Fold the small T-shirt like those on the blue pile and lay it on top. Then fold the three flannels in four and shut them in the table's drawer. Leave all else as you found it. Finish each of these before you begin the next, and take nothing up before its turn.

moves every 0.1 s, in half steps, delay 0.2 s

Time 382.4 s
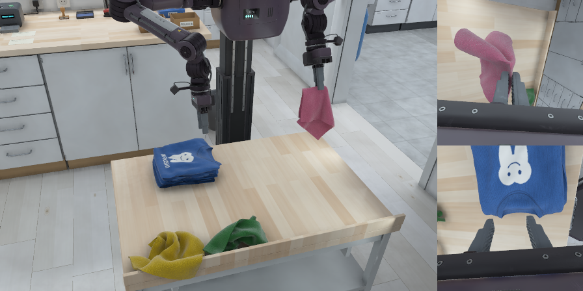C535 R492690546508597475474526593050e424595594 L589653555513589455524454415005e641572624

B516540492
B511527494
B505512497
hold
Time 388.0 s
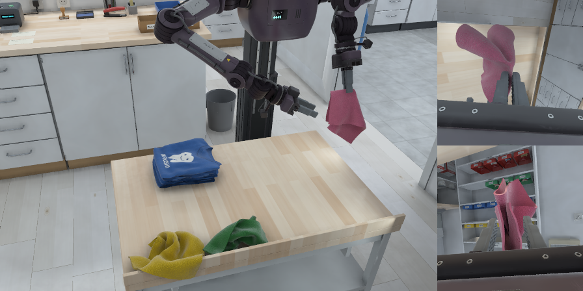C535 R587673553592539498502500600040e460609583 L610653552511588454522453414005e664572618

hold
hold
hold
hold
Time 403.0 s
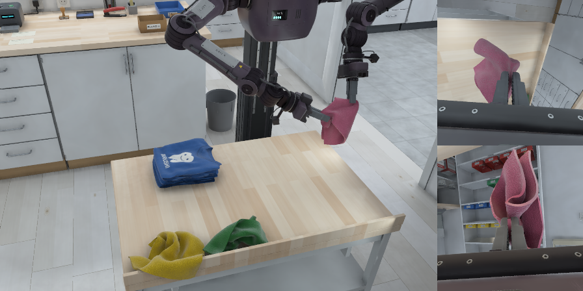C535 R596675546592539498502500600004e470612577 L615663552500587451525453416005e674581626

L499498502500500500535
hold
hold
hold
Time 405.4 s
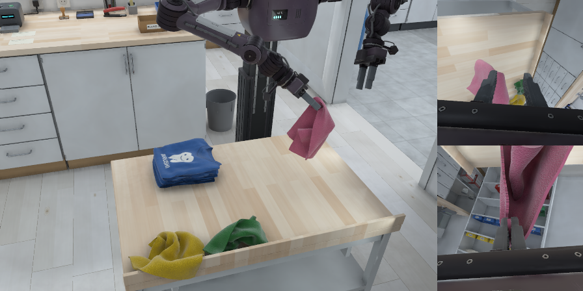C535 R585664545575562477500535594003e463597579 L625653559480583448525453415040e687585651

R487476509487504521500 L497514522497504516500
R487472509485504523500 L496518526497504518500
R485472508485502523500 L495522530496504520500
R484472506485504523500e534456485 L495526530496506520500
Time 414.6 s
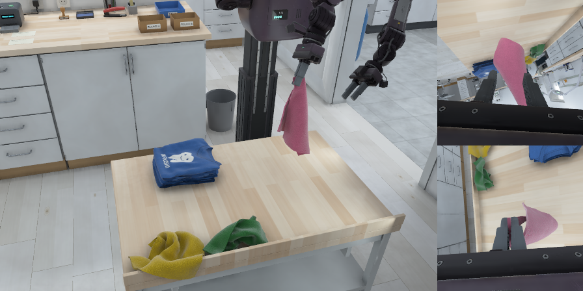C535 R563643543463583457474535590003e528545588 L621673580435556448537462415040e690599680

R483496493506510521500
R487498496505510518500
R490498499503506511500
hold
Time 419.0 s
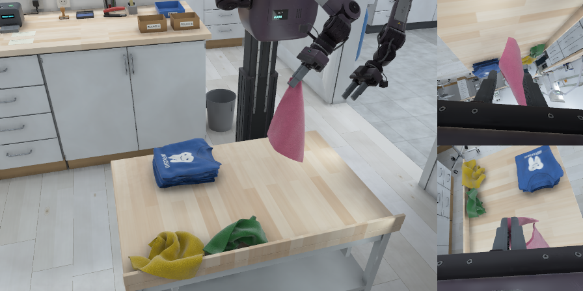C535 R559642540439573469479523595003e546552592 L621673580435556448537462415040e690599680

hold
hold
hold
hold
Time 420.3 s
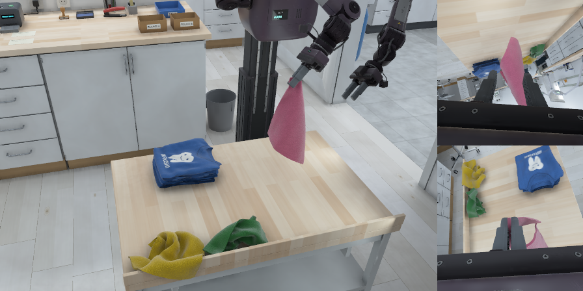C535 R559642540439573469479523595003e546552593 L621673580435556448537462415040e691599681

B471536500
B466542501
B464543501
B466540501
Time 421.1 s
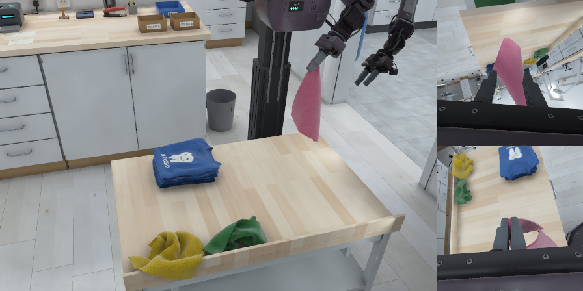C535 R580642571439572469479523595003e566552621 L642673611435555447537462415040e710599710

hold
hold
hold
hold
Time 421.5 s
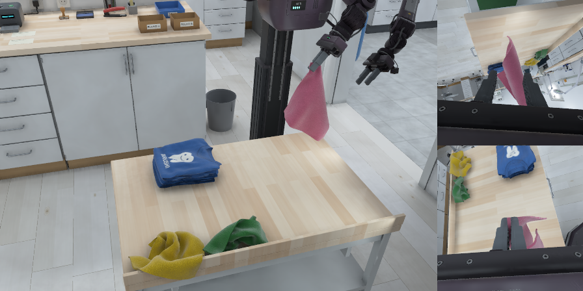C535 R580643571439573470479522595003e567552624 L642674612436556448537463415040e712599712

hold
hold
hold
hold
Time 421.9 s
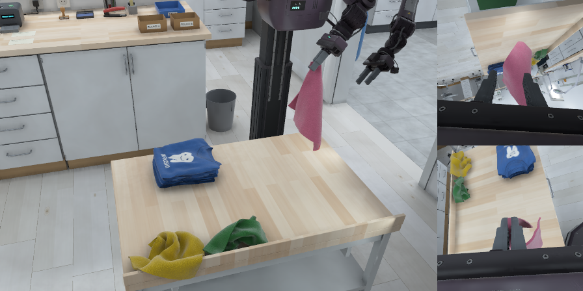C535 R581642573439573469479523595003e568552624 L643673613435555447537462415040e712599713

hold
R498502501
R496506499e509504505
R490514491498500499500
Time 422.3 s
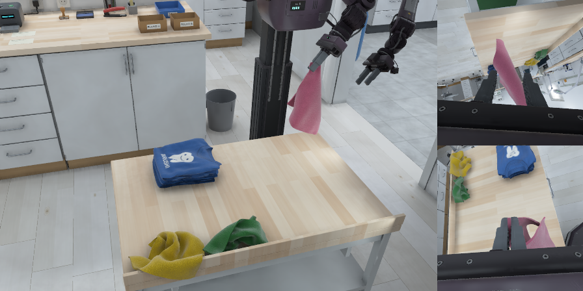C535 R580643572439573469479523595003e568552624 L643673612436556448537462415040e712599713

R486522483497498497500
R484530476497498497500
R482534471497498497500
R480540471495498496500
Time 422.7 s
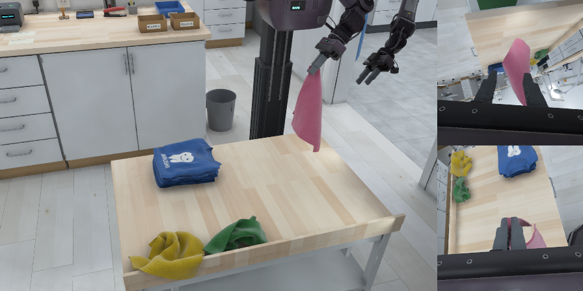C535 R580646570440573468479524595003e568553623 L643673613435556448537462415040e712599713

R480542469495498494500
R479546466495498494500
R478548464493496496500e487538467
R476548461493496496500e480542463
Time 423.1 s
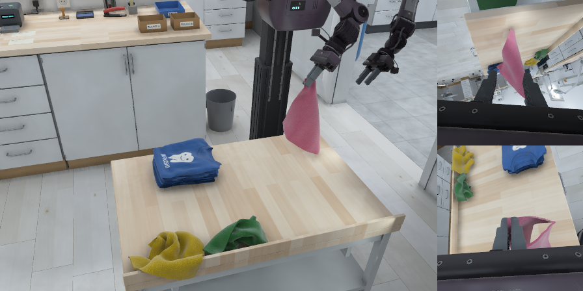C535 R575656562442574465478528594003e565559617 L643673613436556448537462415040e712599713

R476548461494498494500e478544462
R476548461492498493500e477544466
R478546464491496495500e478544470
R479542466491496495500e480540475
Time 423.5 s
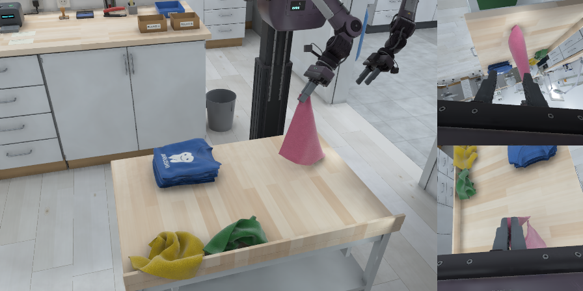C535 R571667553446574460478533592003e560567609 L643673613436556448537462415040e712599713

R480540469494496494500e482538478
R482538469496496493500e479536479
R483538472498494493500e472532481
R483536472498492493500e470534481
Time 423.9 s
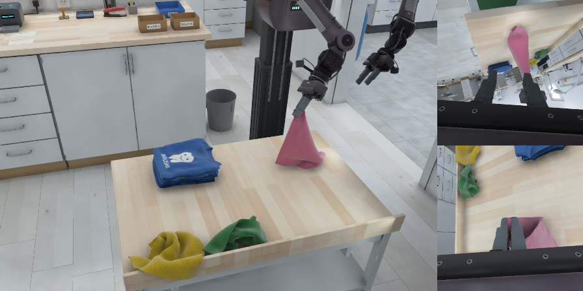C535 R567675546449573455477538589003e556573605 L643673613436556448537462415040e712599713

R483536472500490492500e464532481
R482536469501490490500e460532481
R482536471499490489500e457534483
R483536472498490491500e458538485
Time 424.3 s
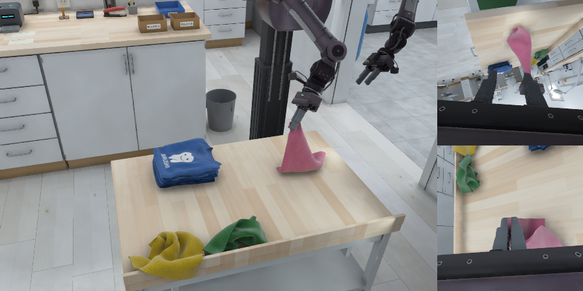C535 R564685539456576452473540588003e547581600 L643673613436556448537462415040e712599713

R485534473499490489500e458536487
R483534472501490490500e461534490
R483534472501490490500e462534493
R485534474499490489500e459534496
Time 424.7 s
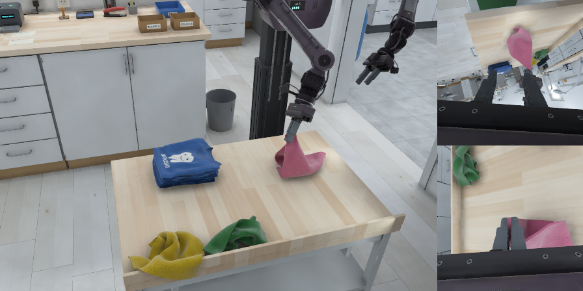C535 R561692533464579450471541586003e539587597 L643673613436556448537462415040e712599713

R485532474499488489500e459534496
R487534475501486490500e461536499
R487536475503486489500e465534500
R486538477505484489500e468538503
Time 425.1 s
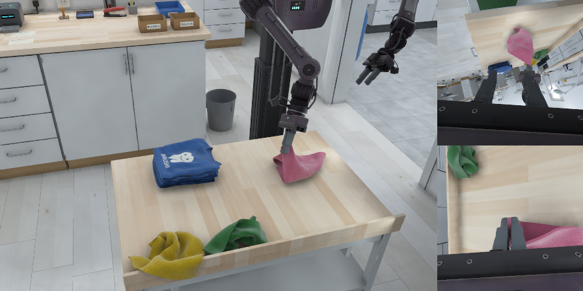C535 R558700527474581448467543584003e530594596 L643673613435556448537462415040e712599713

R487540475505482489500e465540506
R485538473504482487500e471542506
R485538474504482487500e479542506
R486534477503482489500e485540508
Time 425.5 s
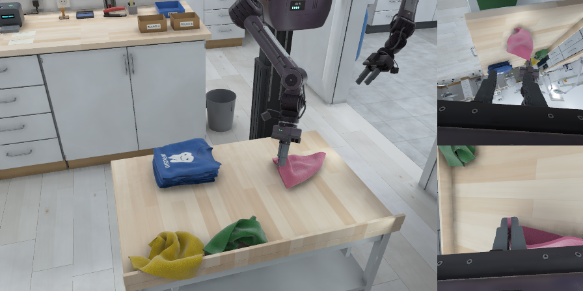C535 R555709521486585449461543582003e522601597 L643673613436556448537462415040e712599713

R489530480503482489500e492542506
R490528484503484490500e498540506
R491522487502488492500e507534504
R494516492502492494500
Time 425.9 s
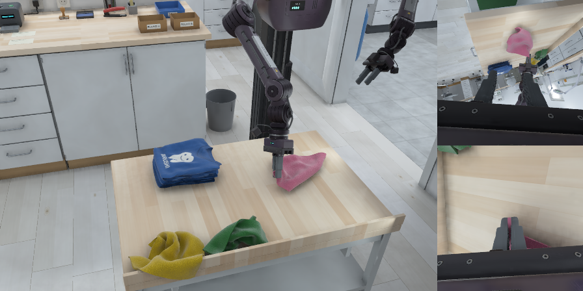C535 R552718514502588452454544577003e517611599 L643673613436556448537462415040e712599713

R497508495501494496500
R498504499501496498500
hold
hold
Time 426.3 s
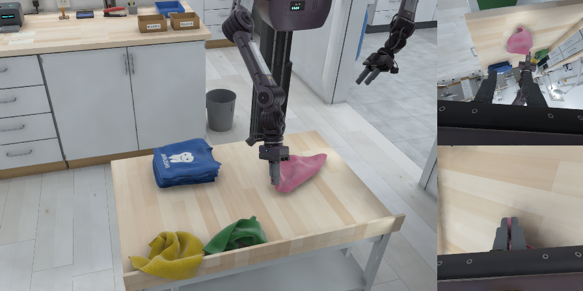C535 R551721512508588453451544575003e518615600 L643673613436556448537462415040e712599713

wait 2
R499498504
R503498505 B501499500
R504496507 B501497500
R506498508 B502496500
R503500509 B502495500
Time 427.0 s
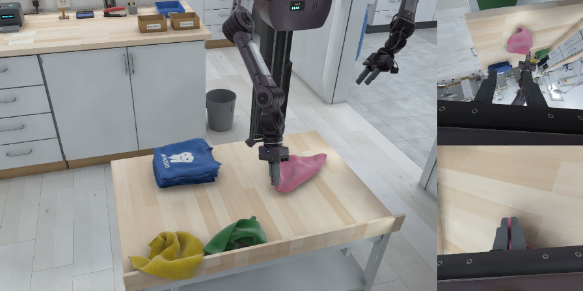C535 R551721512508588454451544575003e518615599 L643673613436556448537462415040e712599713

R507498511 B503494500
R509498511 B504494500
R510498514 B504493500
R512500516 B504492500
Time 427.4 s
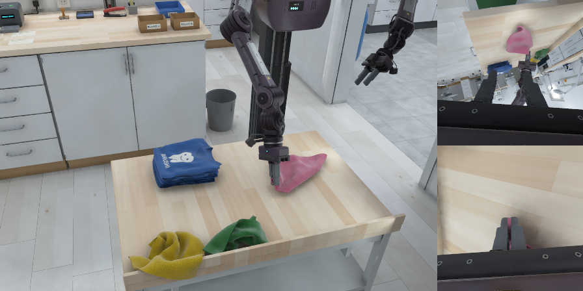C535 R551721512508588453451544575003e516614598 L641673611436556448537462415040e710599711

R514498517 B505491500
R513498519 B505490500
R515498519 B505489500
R515500519 B506488500
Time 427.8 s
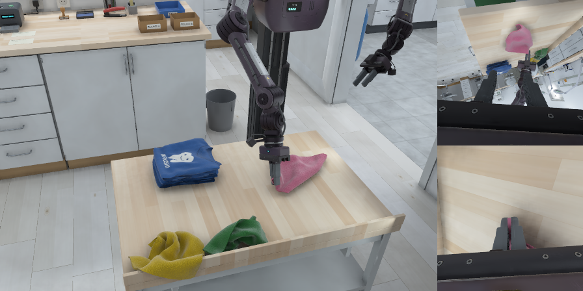C535 R552721512508588453451544575003e512613595 L638673608435556448537462415040e708599709

R517498520 B507488500
R520498523 B507488500
R520498523 B507487500
R522498523 B507486500
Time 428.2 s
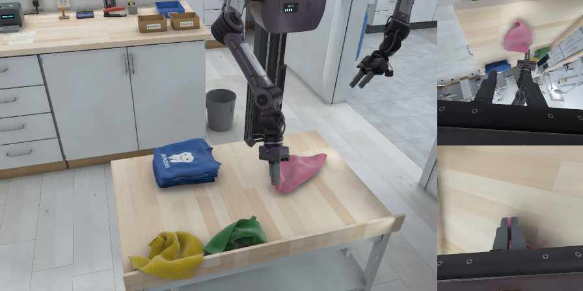C535 R552721512508588454451544575003e507613590 L634673604436556448537462415040e703599704

R522498523 B507486500
R522498525 B507486500
R522498525 B508485500
R524498524 B508485500
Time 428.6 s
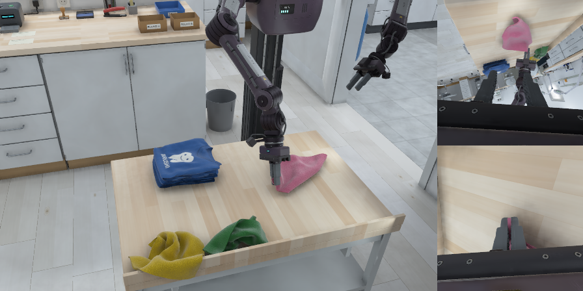C535 R552721512508588453451544575003e502612585 L629673599436556448537462415040e698599699

R524500524 B508485500
R523500526e516498496 B508485500
R523498526 B508485500
R522498523 B507485500
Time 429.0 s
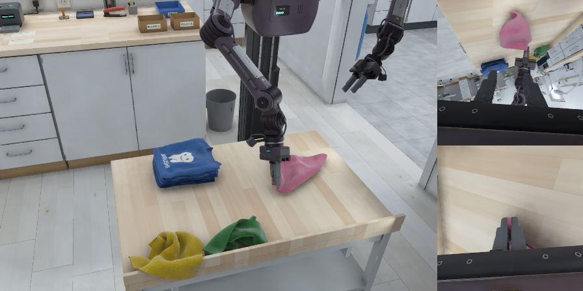C535 R552721512508588453451544575003e498612581 L624673594436556448537462415040e694599695

R522498525 B507485500
R521498527 B508486500
R520500523 B508486500
R523500522 B507486500
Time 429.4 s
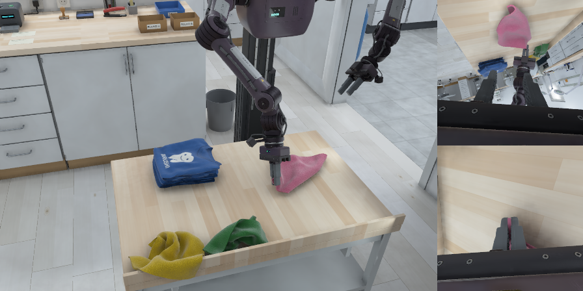C535 R552721512508588454451544575003e495612575 L619673589436556448537462415040e688600690

R523498522 B507487500
R520498523 B507487500
R518498522 B506488500
R517498520 B506488500
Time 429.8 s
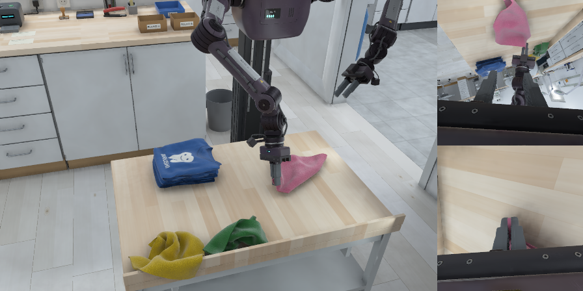C535 R552721512508588454451544575003e491613569 L613673584436556448537462415040e682600684

R515498519 B506489500
R514498517 B505490500
R514500517 B505491500
R514498517 B505491500
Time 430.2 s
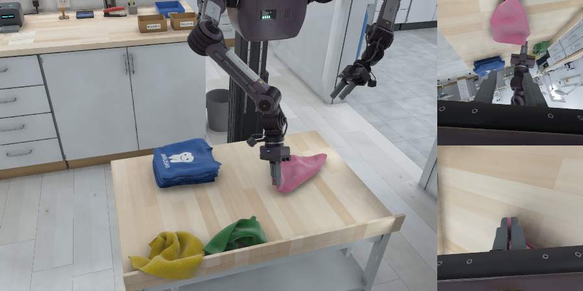C535 R552721512508588453451544575003e489613566 L610673580436556448537462415040e679600681

R510498514 B504492500
R509500511 B503493500
R507500511 B503494500
R505498510 B503495500
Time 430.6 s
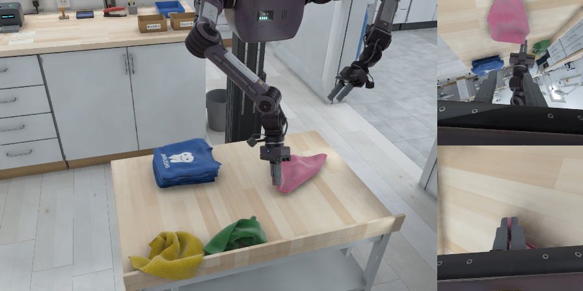C535 R552721512508588454451544575003e488614563 L607673577436556448537462415040e676600678

R504498507 B502497500
R503498505e511496499 B501498500
R503498505 B501498500
hold
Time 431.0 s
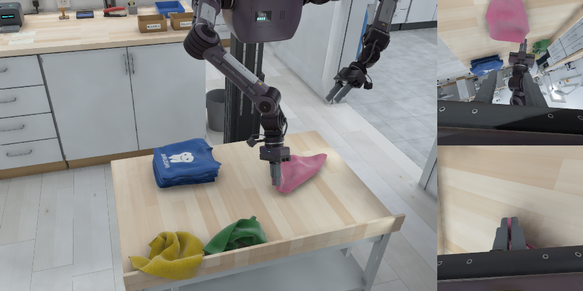C535 R552721512508588454451544575003e487614562 L605673576436556448537462415040e674600676

hold
hold
hold
L496500501502498499495
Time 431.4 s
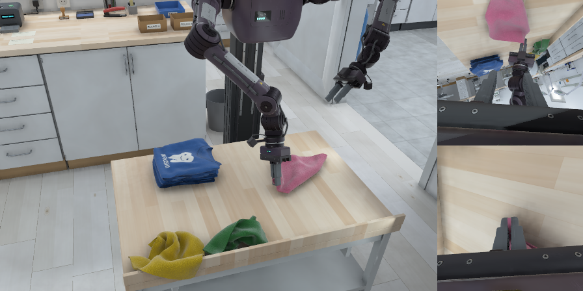C535 R552721512508588454451544575003e488614561 L605673575436556448537462415040e674599676

L494502500504496499500
L490506499507494498500
L486508498509490497500
L483512495512486493500
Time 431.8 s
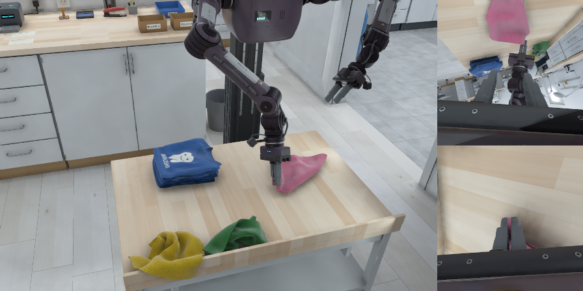C535 R552721512508588454451544575003e488614561 L604674575437557448538464415035e674599675

L481516494517484493500
L476518495519482493500
L475518492521480494500
L475522494523478492500
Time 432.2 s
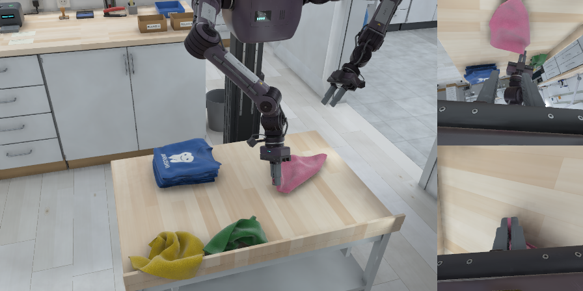C535 R552721512508588454451544575003e488614561 L600678573446567448548473416035e674600668

L473524494524478491500
L471524493526476491500
L469524491526474491500
L469526493526476491500
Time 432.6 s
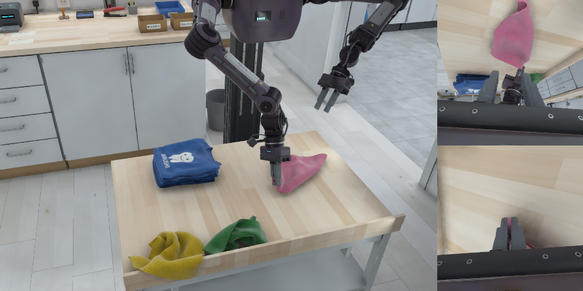C535 R552721512508588454451544575003e488614561 L594683572459578453560485422035e673600653

L466526494526476491500e464498399
L467526492526476491500e461496400
L467526492524476491500e453502406
L468524495523478492500e450506418
